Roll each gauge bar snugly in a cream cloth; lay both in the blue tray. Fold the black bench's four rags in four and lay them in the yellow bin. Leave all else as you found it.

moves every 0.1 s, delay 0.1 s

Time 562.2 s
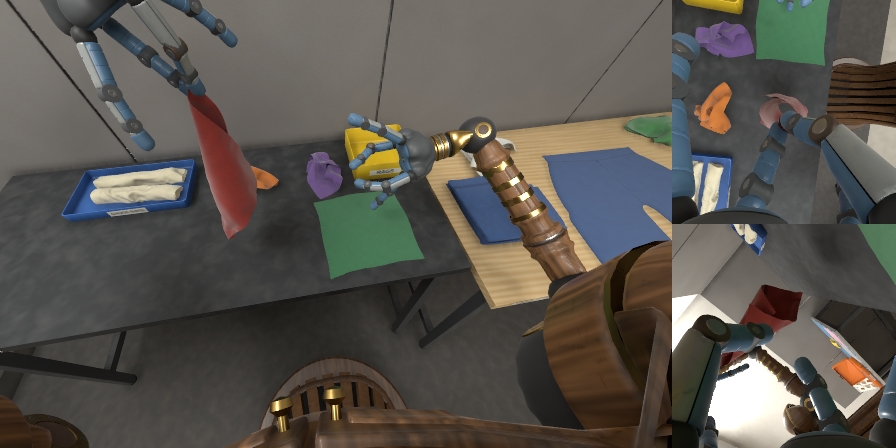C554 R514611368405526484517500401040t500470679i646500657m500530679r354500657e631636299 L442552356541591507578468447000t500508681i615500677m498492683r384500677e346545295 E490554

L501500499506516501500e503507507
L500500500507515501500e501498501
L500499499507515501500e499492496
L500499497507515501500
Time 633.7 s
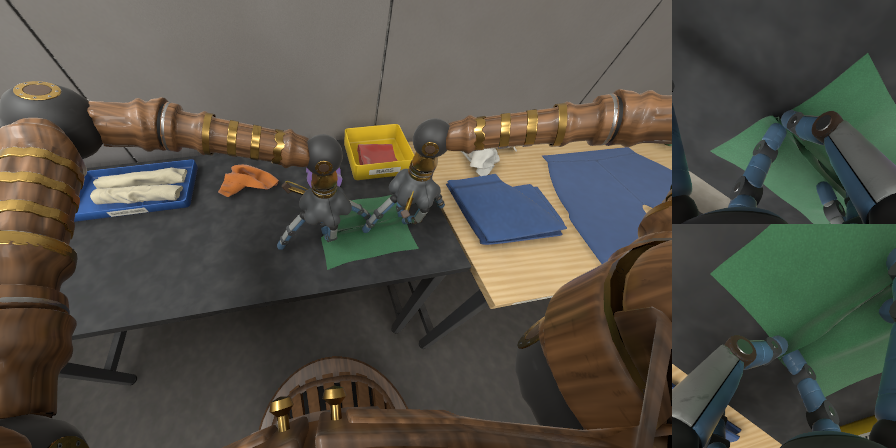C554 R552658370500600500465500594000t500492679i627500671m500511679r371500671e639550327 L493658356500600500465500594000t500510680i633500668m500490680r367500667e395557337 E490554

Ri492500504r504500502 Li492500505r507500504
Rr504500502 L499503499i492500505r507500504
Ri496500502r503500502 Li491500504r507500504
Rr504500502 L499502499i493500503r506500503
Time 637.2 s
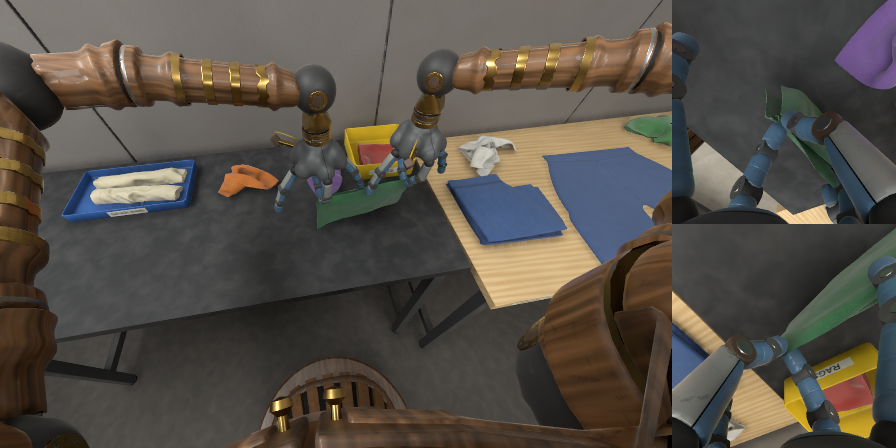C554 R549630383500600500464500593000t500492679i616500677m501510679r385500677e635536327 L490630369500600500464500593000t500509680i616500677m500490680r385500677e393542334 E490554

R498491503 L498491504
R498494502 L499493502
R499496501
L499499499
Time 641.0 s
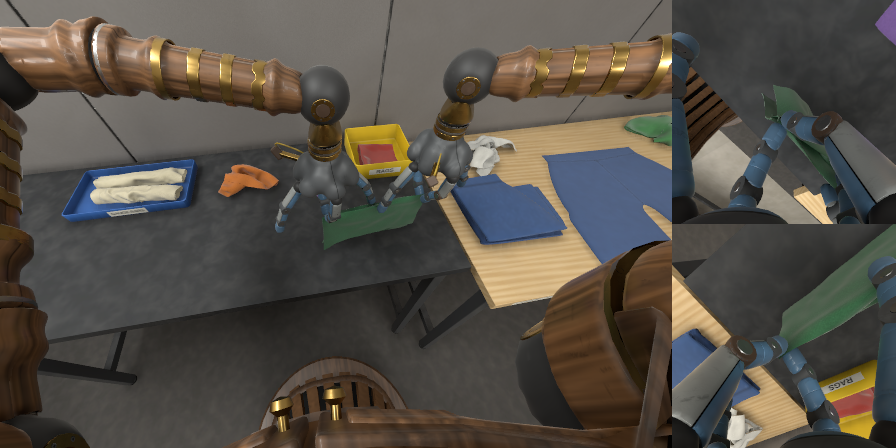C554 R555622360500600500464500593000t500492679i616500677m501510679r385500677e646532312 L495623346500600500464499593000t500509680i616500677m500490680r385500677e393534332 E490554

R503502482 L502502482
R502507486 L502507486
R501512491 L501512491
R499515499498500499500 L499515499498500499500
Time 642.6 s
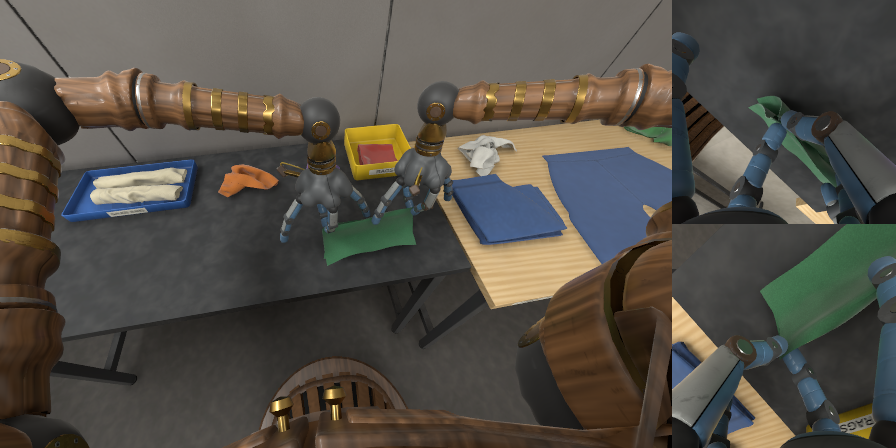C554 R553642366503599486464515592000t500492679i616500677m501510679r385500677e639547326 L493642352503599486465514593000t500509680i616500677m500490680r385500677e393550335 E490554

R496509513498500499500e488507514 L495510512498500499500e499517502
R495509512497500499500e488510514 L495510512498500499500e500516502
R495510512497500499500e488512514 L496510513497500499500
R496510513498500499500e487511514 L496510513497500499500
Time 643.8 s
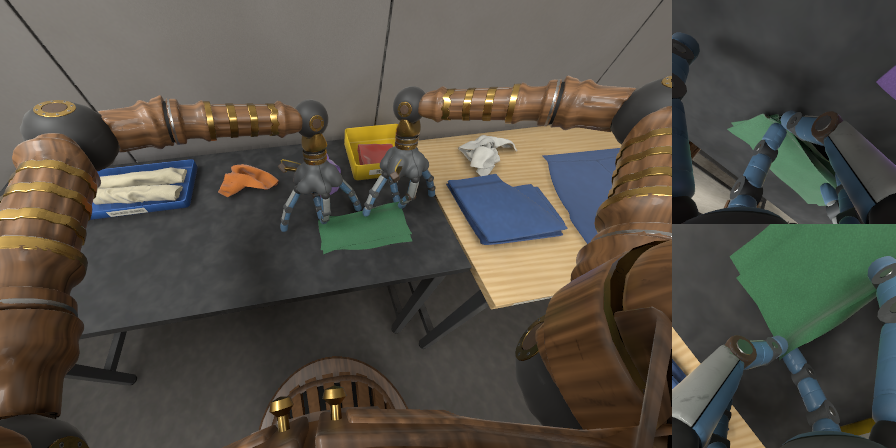C554 R550655382506596473465527590000t500492679i616500677m501510679r385500677e625558340 L490655369506596473465527590000t500509680i616500677m500490680r385500677e396565337 E490554

hold
hold
R499498500
Rt500505495i508500496m499489492r492500497 L499498500t500493494i508500497m500512491r492500496
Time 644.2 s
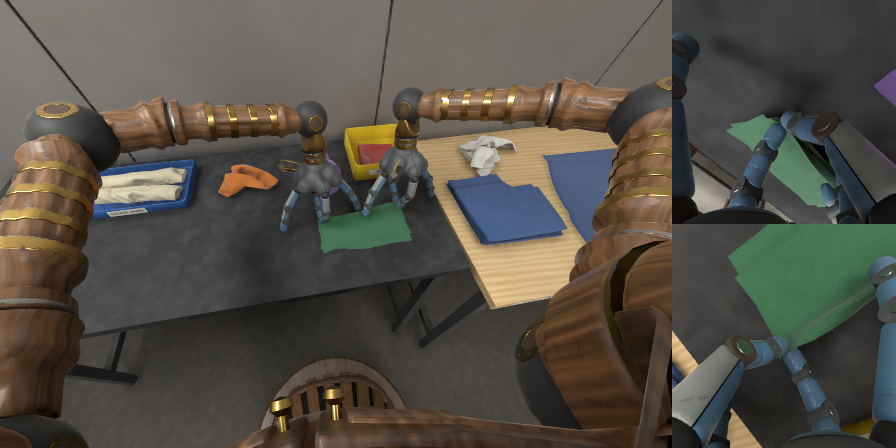C554 R549655383506596473465527590000t500492679i616500677m501510679r385500677e625558341 L489655369506596473465527590000t500509680i616500677m500490680r385500677e396565337 E490554

R499498500t500491498i520500488m499505497r480500489 L499498501t500507498i517500491m500496497r483500491
R499498500t500484500i521500487m499515500r477500486 Lt500514499i522500487m500485499r472500482
R499498500t500482501i516500489m499518501r478500485 L499498500t500518501m500482501
R499498500t500488502i513500491m499514503 Lt500512501i515500489
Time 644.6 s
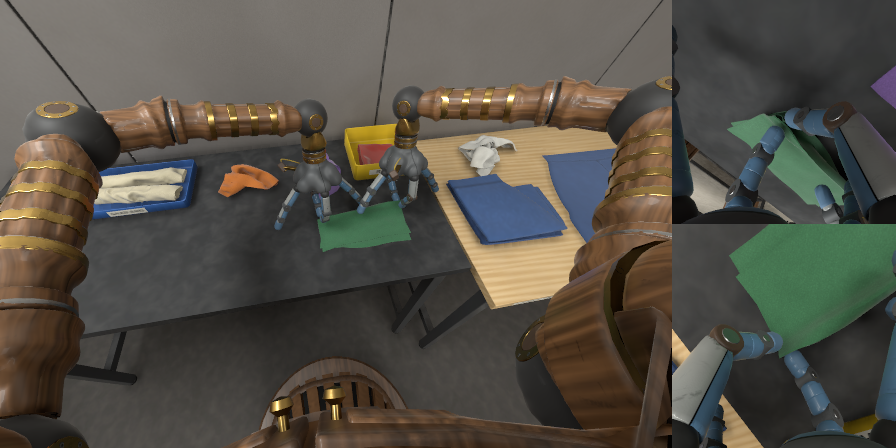C554 R549655383506596473465527590024t500477678i636500665m501521678r361500663e625558341 L489655370506596473465527590023t500522678i637500665m500479678r359500662e396564337 E490554

R499497500t500496501i509500493m499506501 L499498500m500494501r495500495
R499498500i506500495 L499498500
R499498500r499500499 L499498500r498500498
R499498500 L499498500t500499500r495500496
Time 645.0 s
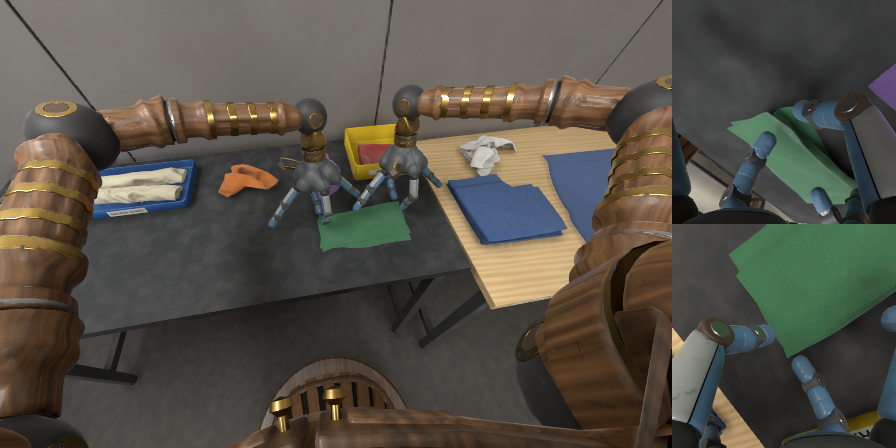C554 R549654384506596473465527590034t500473679i645500658m500527679r355500659e624558341 L489654370506596473465527590035t500527679i645500658m500473679r358500661e396564337 E490554

Lr495500496
Lr497500497
hold
hold
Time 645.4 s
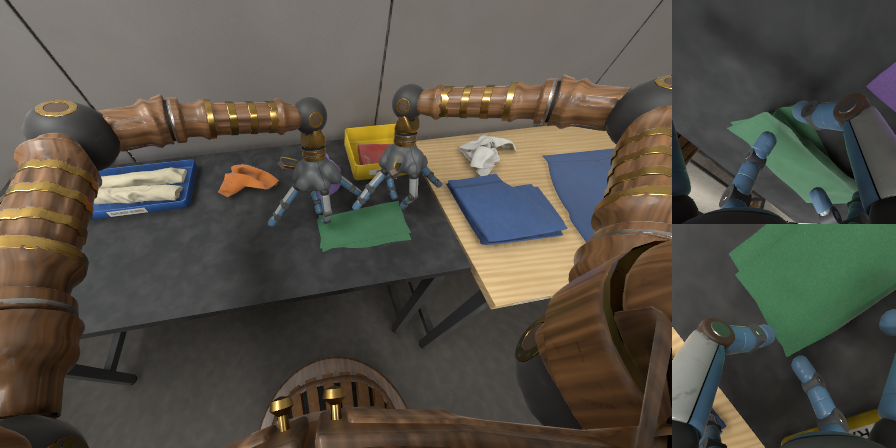C554 R549654384506596473465527590034t500473679i646500658m500527679r355500659e624558341 L489654370506596473465527590034t500526679i645500658m500473679r355500659e396564337 E490554

R499491501t500495500m500505500 L499494500t500503500m500497500r497500497
R498484503t500489500m500511500 L498488502
R499480501500497500500t500484500m500516500 L497483503
R500479499501494501500t500483500m500518500e497489501 L494481502t500501500
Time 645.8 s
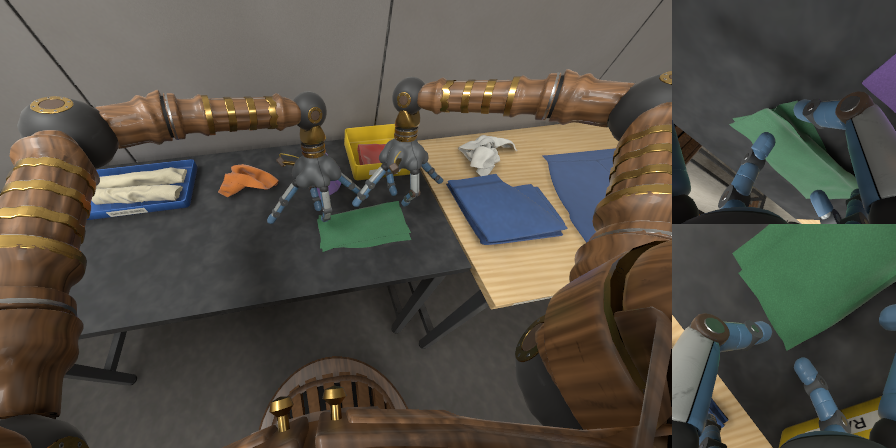C554 R549650385506596473464527589049t500465679i646500658m500534679r355500659e624556341 L489651371506596473465527590039t500529679i646500658m500471679r357500660e396563337 E490554

R500483497502490502500t500486499m500515500e501490498 L487483499502501500500
R500489494502487502500e503495497 L480486495503503501500
R501491493503485503500t500496500e506498495 L476489493504503501500
R502491493503485503500e507496494 L475490494504503500500
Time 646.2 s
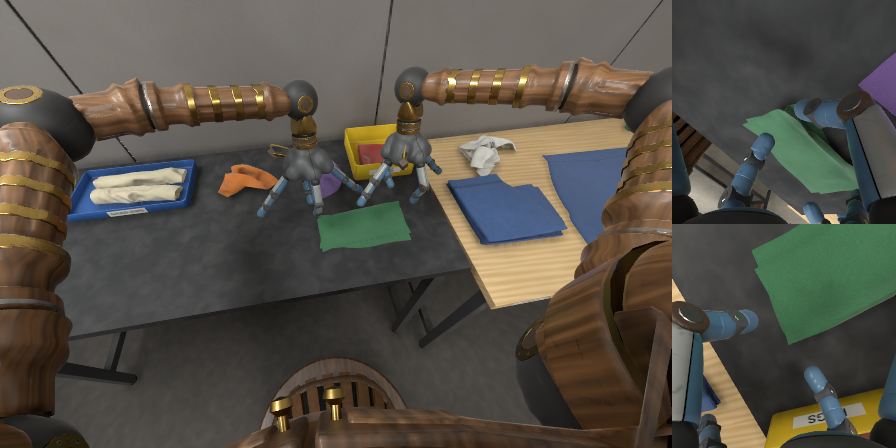C554 R549644384508597477449524583082t500449678i646500658m500550679r355500659e625551340 L482644371505597477467524591040t500529679i646500658m500470679r356500660e392558335 E490554

R502492492503485503500 L475491494504503500500
R502492492503485503500 L475492493504503501500
R502491492502485502500 L475492493504503501500
R502491492502485502500 L475492493503503501500
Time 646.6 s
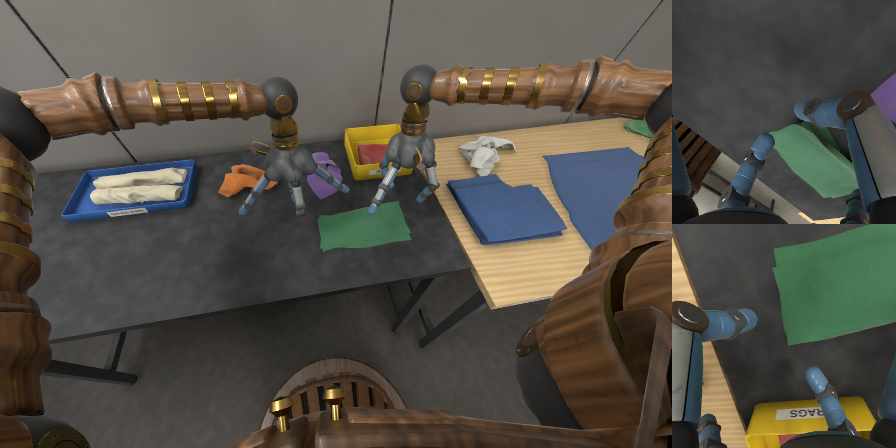C554 R551640381508598484430517569083t500448679i646500658m500551679r355500659e630550336 L471641369503599483471517594040t500529679i646500658m500470679r357500660e381553329 E490554

R502492492503486503500 L474492493503503501500
R502492492503485503500 L475491493504502501500
R502492492503485503500e506496493 L475491493504502500500
R502492492502485503500e508498492 L475492493503503500500
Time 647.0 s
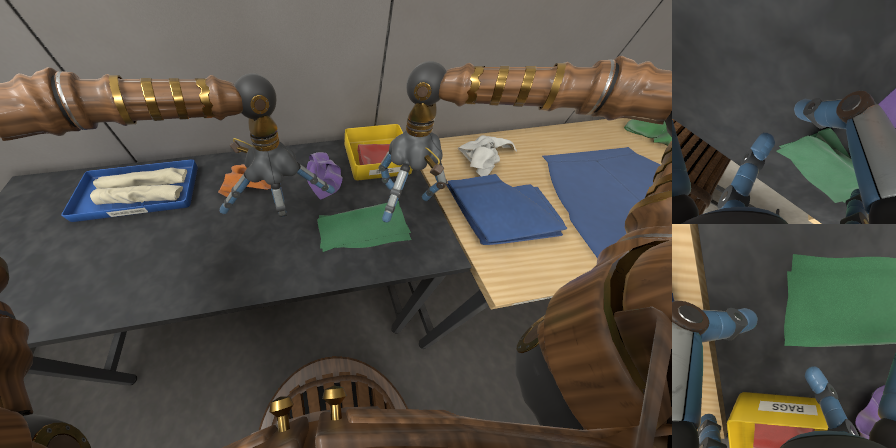C554 R552637378506599490413510549083t500448679i646500658m500551679r355500659e635548331 L459637366502599490475510596040t500529679i646500658m500470679r356500660e369547321 E490554

R502491492502485503500e508501492 L475492493504503501500
R502491492503486503500e508500491 L475492494504503501500
R502492492503486503500e508500491 L475492493503503501500
R502492492503485503500 L475492493503503501500
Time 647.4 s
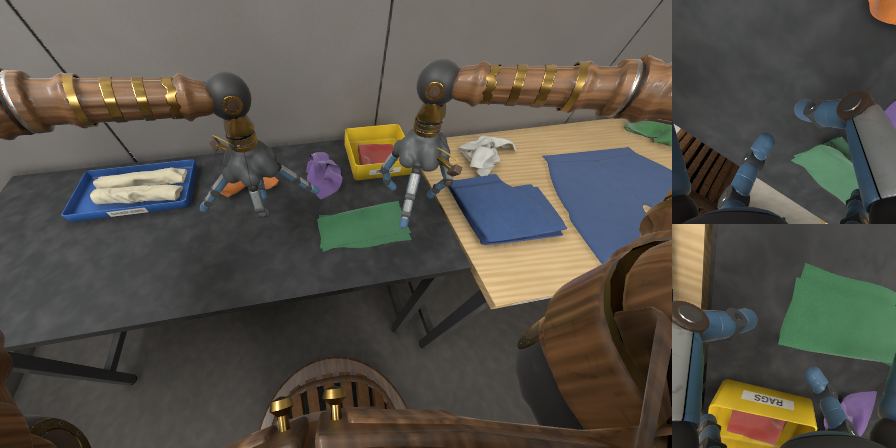C554 R553633375503600496404504528083t500448679i646500658m500551679r355500659e640547326 L448633364501600495480505598040t500530679i646500658m500470679r356500660e361544312 E490554

R502493493502487502500 L479492494503502500500
R502494494502490502500 L483494495503502500500
R501495496501493501500 L487496497
R501497497501495501500 L491497497501501501500
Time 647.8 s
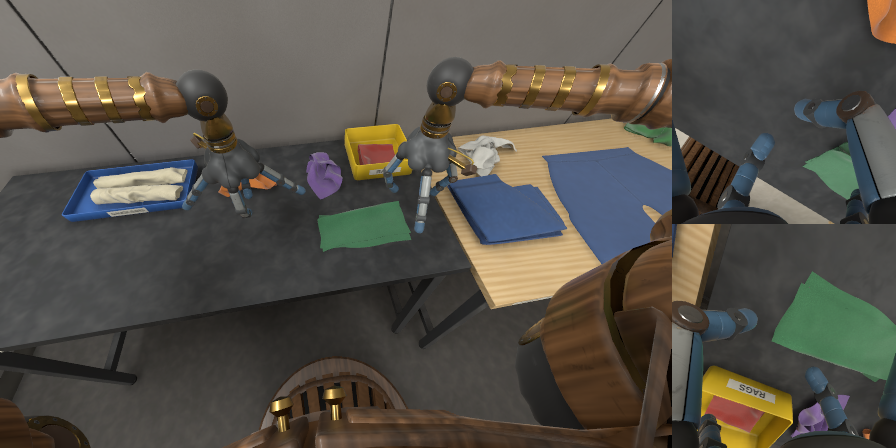C554 R554631374501600499401501512083t500448679i646500658m500551679r355500659e643548322 L441631363500600500483501599040t500530679i646500658m500470679r356500660e356542307 E490554

hold
hold
hold
hold
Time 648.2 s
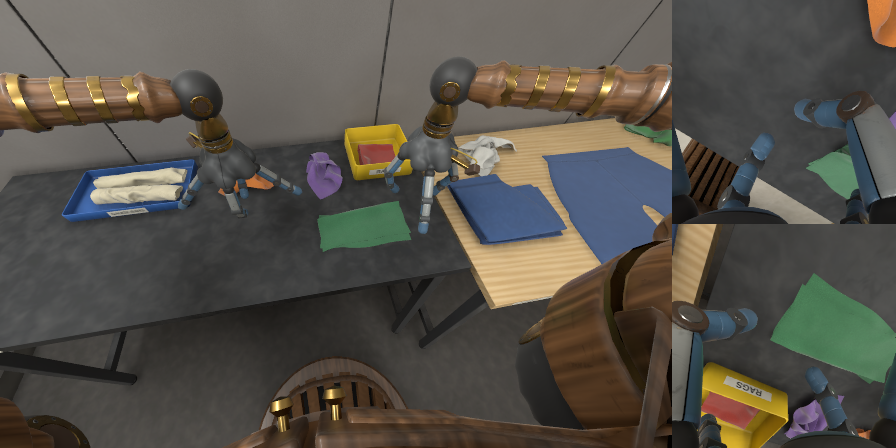C554 R554631373500600500400500509083t500448679i646500658m500551679r355500659e644548321 L439631362500600500484500599040t500530679i646500658m500470679r356500660e354541305 E490554

R492502497500498500500
R484505495500496500500
R477508493500495500500e485504518
R472510492500494500500e480504522
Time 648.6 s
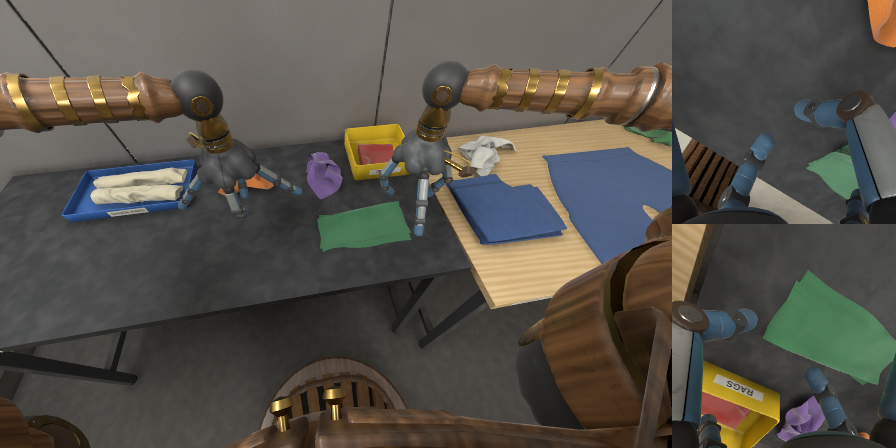C554 R548633372500600499400500504083t500448679i646500658m500551679r355500659e640550325 L439631362500600500483500599040t500530679i646500658m500470679r356500660e354541305 E490554

R467512491500492500500e477507525
R465513490500492500500e475509526
R464513490500492500500
R464514490501491500500
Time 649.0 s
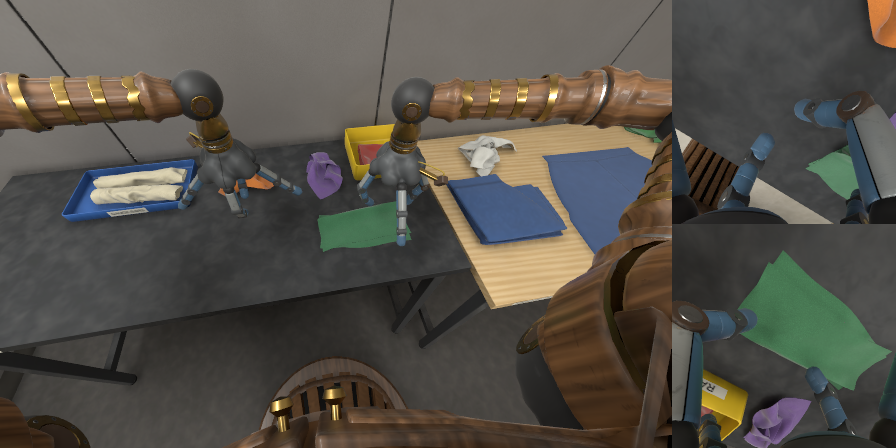C554 R535638369501600499400500494083t500448679i646500658m500551679r355500659e633552333 L439631362500600500483500599040t500530679i646500658m500470679r356500660e354541305 E490554

R466517490501492501500
R470519491500493501500e475515520
R482521494500495500500e482513514
R493522497e491515507
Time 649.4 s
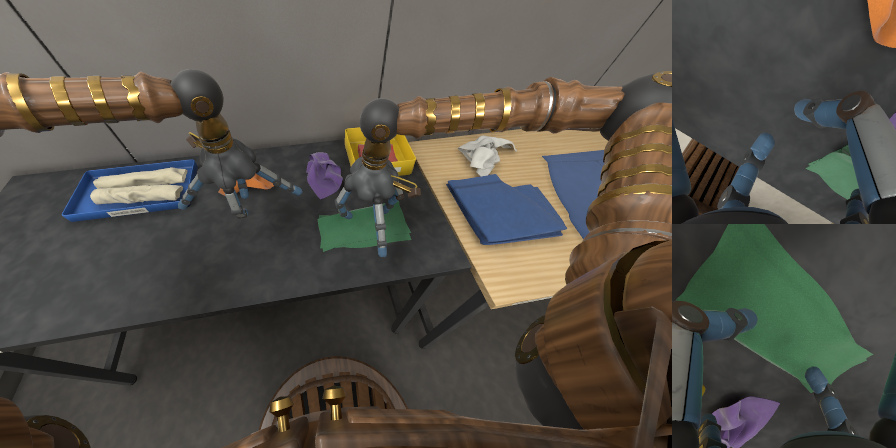C554 R521648365501600499402501481083t500448679i646500658m500551679r355500659e621559345 L439631362500600500483500599040t500530679i646500658m500470679r356500660e355541305 E490554

R499519498e499514502
R501513499e499510501
R501506499e501505500
Re498502501
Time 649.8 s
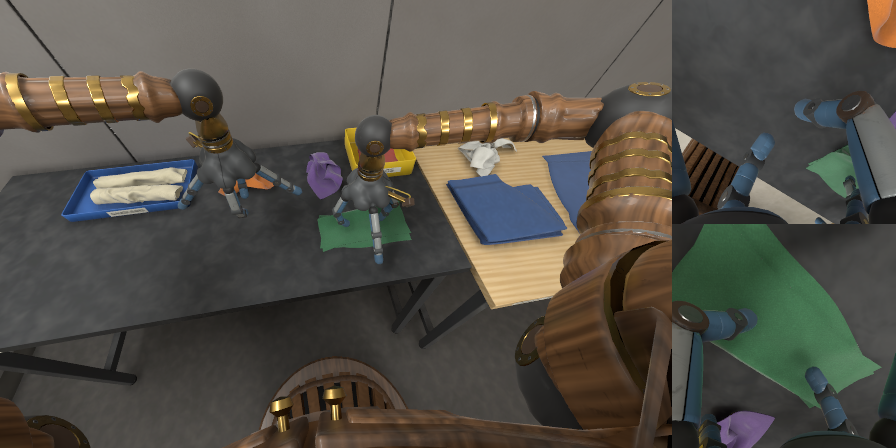C554 R520654365501600499402500481083t500448679i646500658m500551679r355500659e620562345 L439630362500600500484500599040t500530679i646500658m500470679r356500660e354541305 E490554

hold
hold
hold
L500499499
hold
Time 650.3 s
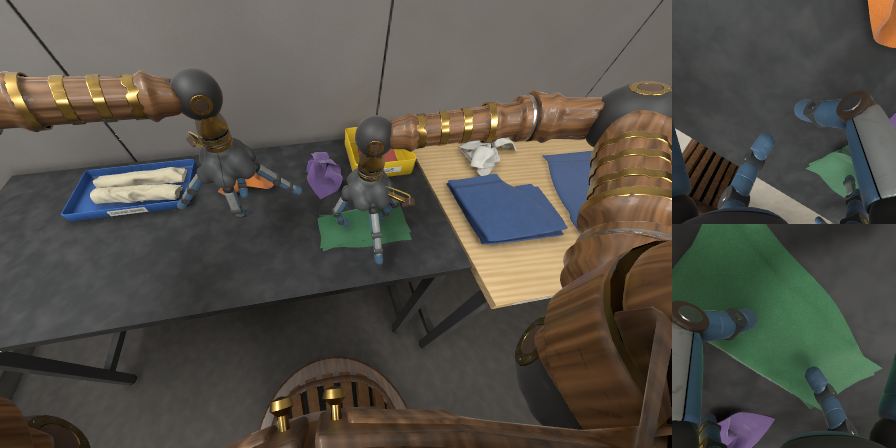C554 R520654365501600500402500481083t500448679i646500658m500551679r355500659e620562345 L439630362500600500483500599040t500530679i646500658m500470679r356500660e354541305 E490554

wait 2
R501503499
R501506499
R500508499
R500507499
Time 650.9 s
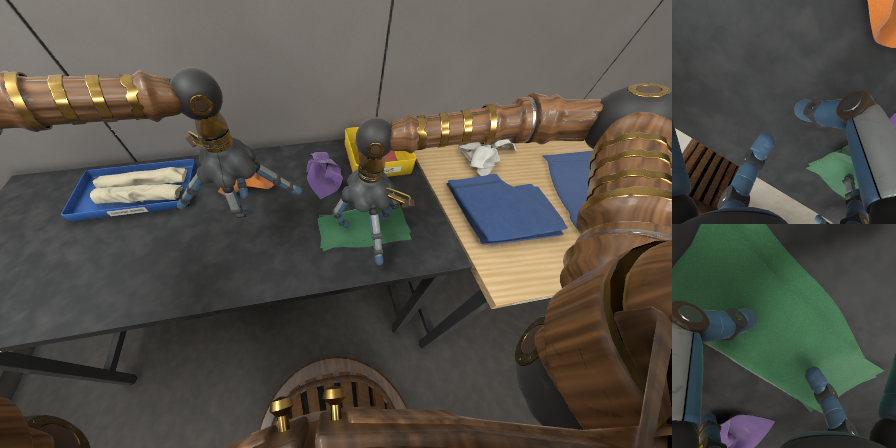C554 R521656365501600500402500481083t500448679i646500658m500551679r355500659e620563345 L439630362500600500483500599040t500530679i646500658m500470679r356500660e354541305 E490554

R500504499
hold
hold
hold
R500501499
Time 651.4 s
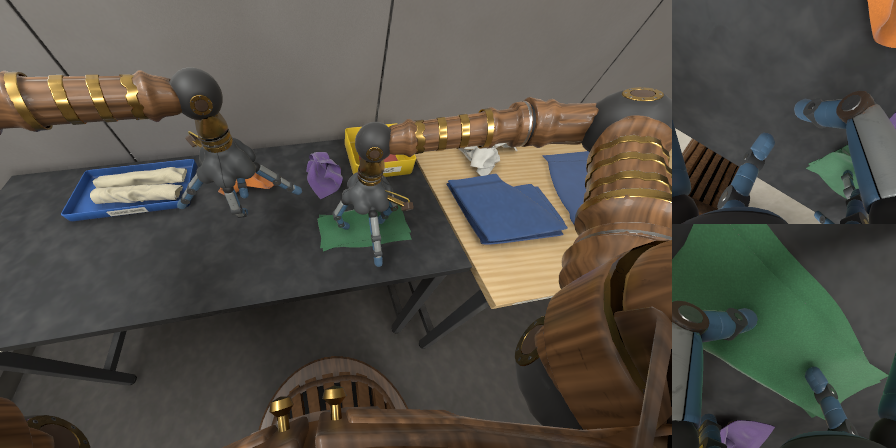C554 R520657365501600500402500481083t500448679i646500658m500551679r355500659e620564345 L439630362500600500483500599040t500530679i646500658m500470679r356500660e355541305 E490554

hold
R500501499
R500501499
R500502499m500501500
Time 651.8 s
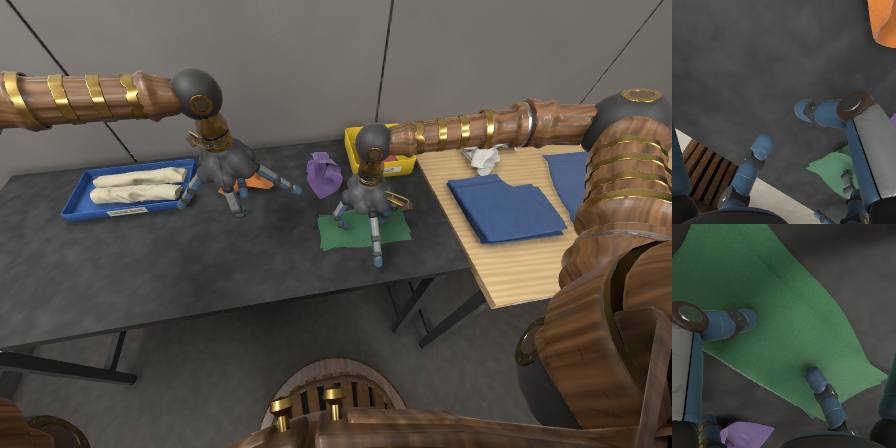C554 R520658365500600500402500481083t500448679i646500658m500551678r355500659e620565345 L439630362500600500483500599040t500530679i646500658m500470679r356500660e355541305 E490554

hold
Rm501502501
R501502499
hold
Rm501502502
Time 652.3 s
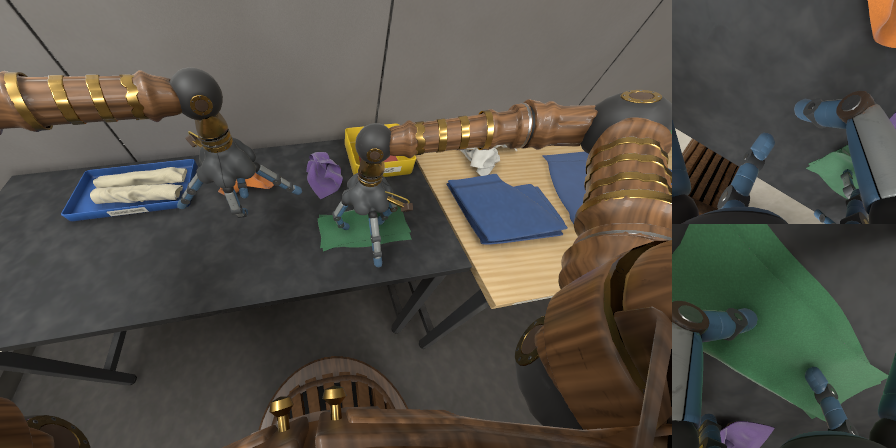C554 R520658365500600500402500481083t500448679i646500658m500551678r355500659e620565345 L439630362500600500483500599040t500530679i646500658m500470679r356500660e355541305 E490554

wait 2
Rm501503502
hold
R501502499500500499500
hold
Rt500503500m500499501
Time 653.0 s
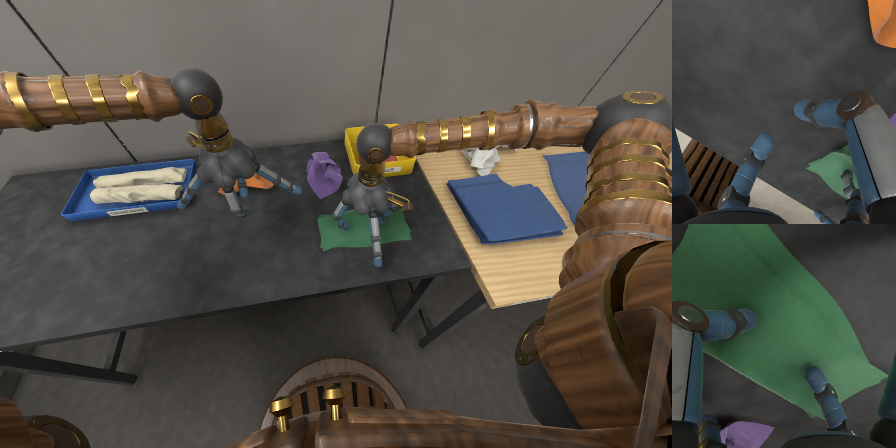C554 R520658365499600499402499481083t500448679i646500658m500551679r355500659e621565345 L439630362500600500483500599040t500530679i646500658m500470679r356500660e355541305 E490554

Rt500505500m500495500
Rt500505500
Rt500505500m500495500
Rt500505500m500495500
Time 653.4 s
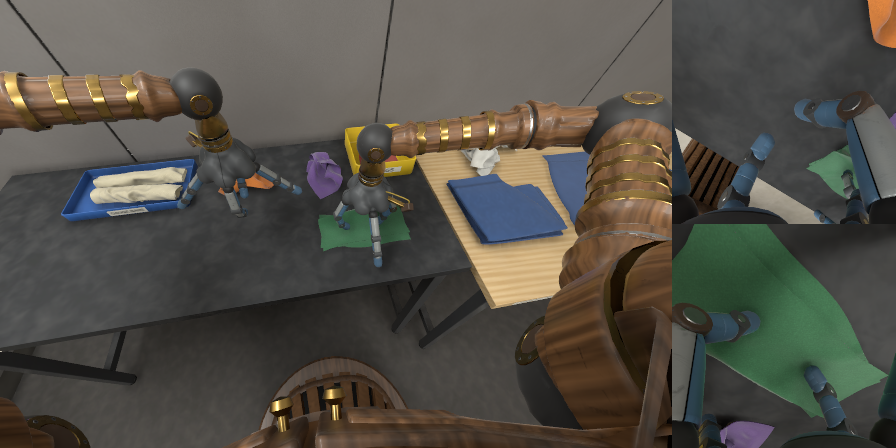C554 R520658365499600499402499481076t500453679i646500658m500548679r355500659e621565345 L439630362500600500483500599040t500530679i646500658m500470679r356500660e355541305 E490554

Rt500505500
Rt500505500m500496500
Rt500505500m500496501
Rt500505500
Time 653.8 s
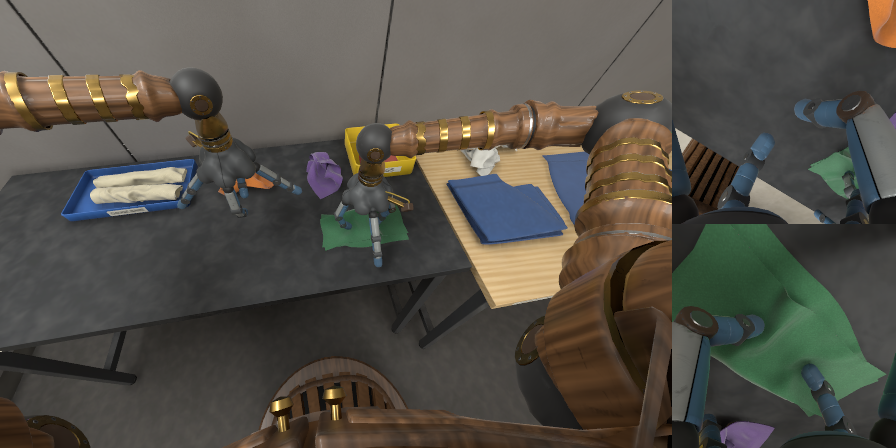C554 R520658365500600499402499481066t500458679i646500658m500544678r355500659e620565345 L439630362500600500483500599040t500530679i646500658m500470679r356500660e355541305 E490554

Rt500505500m500497501
Rt500505500m500496501
Rt500505500m500496500
Rt500505500m500496500
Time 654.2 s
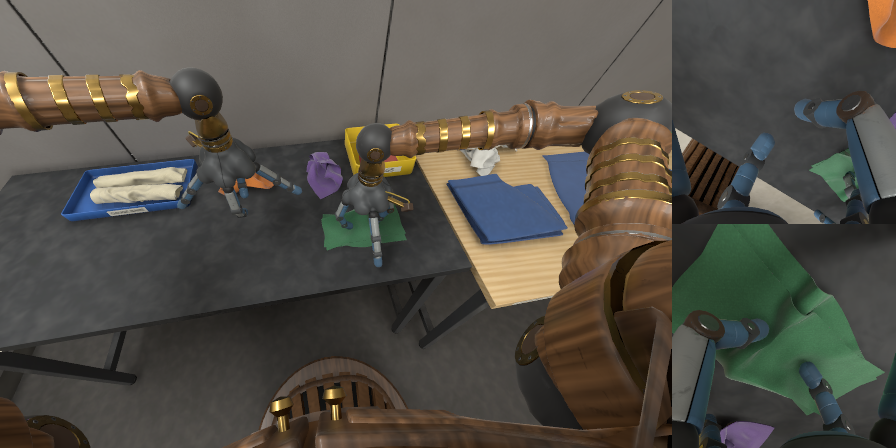C554 R520658365500600499402499481055t500465679i646500658m500539678r355500659e620565345 L439630362500600500483500599040t500530679i646500658m500470679r356500660e355541305 E490554

Rt500505500m500496501
R500502499t500505500
Rt500505500m500497501
R501503499t500505500m500496501
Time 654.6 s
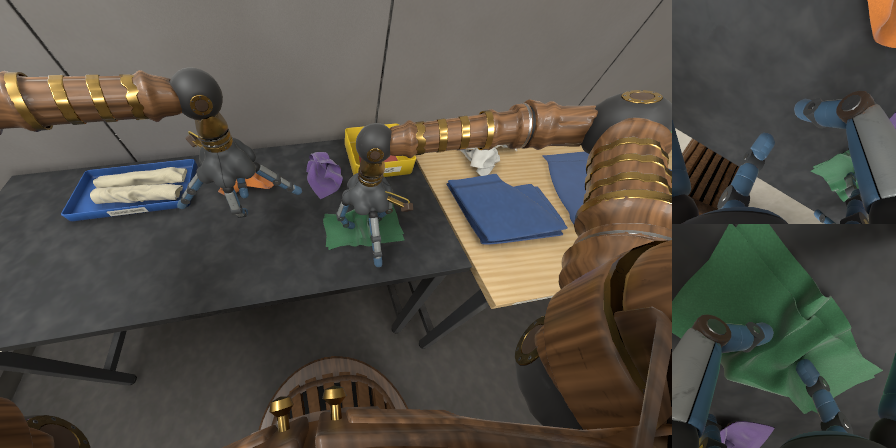C554 R520658365500600499402500481042t500472679i646500658m500533678r355500659e620565345 L439630362500600500483500599040t500530679i646500658m500470679r356500660e355541305 E490554

Rt500505500m500496501
Rt500505500m500496501
R501502499t500505500m500496501
Rt500505500m500497501
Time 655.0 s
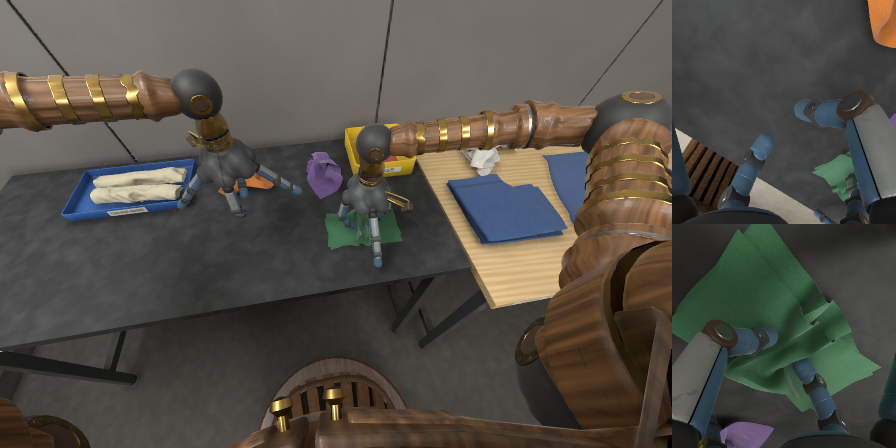C554 R520658365500600500402500481031t500477679i646500658m500528678r355500659e620565345 L439630362500600500483500599040t500530679i646500658m500470679r356500660e355541305 E490554

Rt500505500m500496501
Rt500505500m500496501
Rt500505500m500496501
Rt500505500m500496501
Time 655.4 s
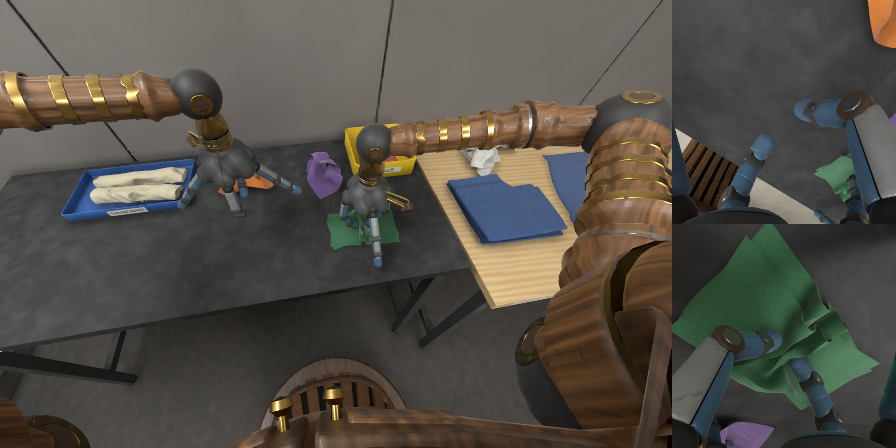C554 R520658365500600500402500481019t500483679i646500658m500522678r355500659e620565345 L439630362500600500483500599040t500530679i646500658m500470679r356500660e355541305 E490554

Rt500505500m500496501
R501502499t500506499m500501500
Rt500504498m500496498
Rt500509495i496500504m500487494r501500501
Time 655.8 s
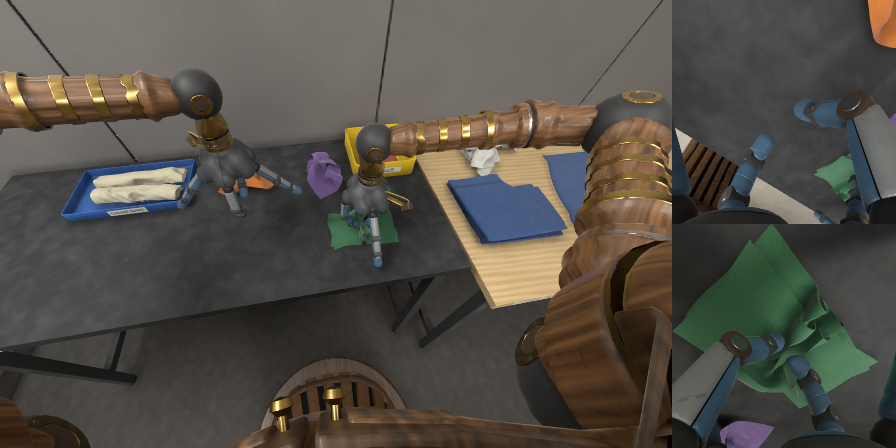C554 R520658365500600500402500481013t500488680i646500658m500520679r355500659e620565345 L439630362500600500483500599040t500530679i646500658m500470679r356500660e355541305 E490554

Rt500513492i492500506m500479490r505500504
R500501499t500514491m500479488r509500507
R500501499i492500506r508500507
Rt500511493i492500506r508500506
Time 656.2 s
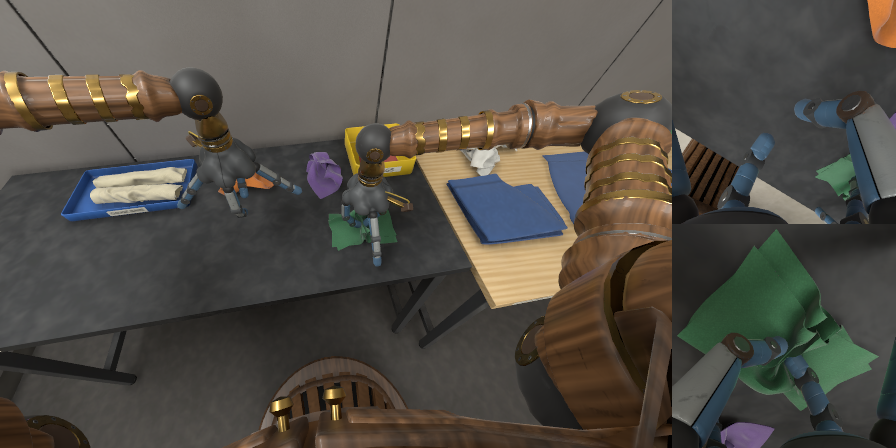C554 R520658365500600499402500481003t500492677i638500663m499515677r361500663e620565345 L439630362500600500483500599040t500530679i646500658m500470679r356500660e355541305 E490554

R500501499i492500505m501483490r508500505
Ri492500505r508500505
R500502499i492500505r508500505
Ri492500505r508500505
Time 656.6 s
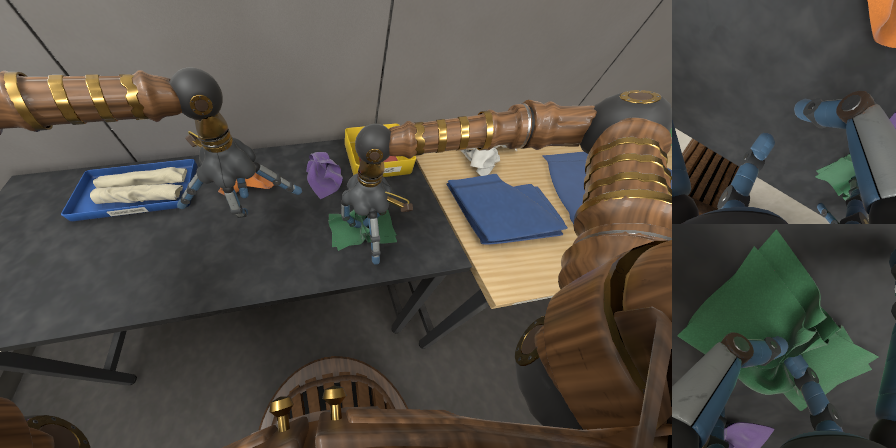C554 R520658365500600500402500481003t500492677i628500670m499514677r372500671e620565345 L439630362500600500483500599040t500530679i646500658m500470679r356500660e355541305 E490554

Ri491500505r507500504
Ri492500504
Ri494500503
Ri496500502r502500501
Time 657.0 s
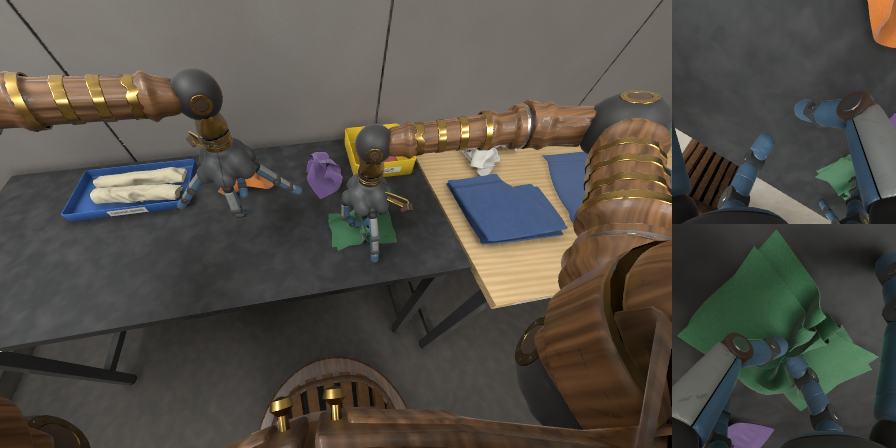C554 R520658365500600500402500481003t500492677i619500675m499514677r379500675e620565345 L439630362500600500483500599040t500530679i646500658m500470679r356500660e355541305 E490554

Rr502500501
hold
hold
Rr501500500
hold
Rr502500500
Rr503500501
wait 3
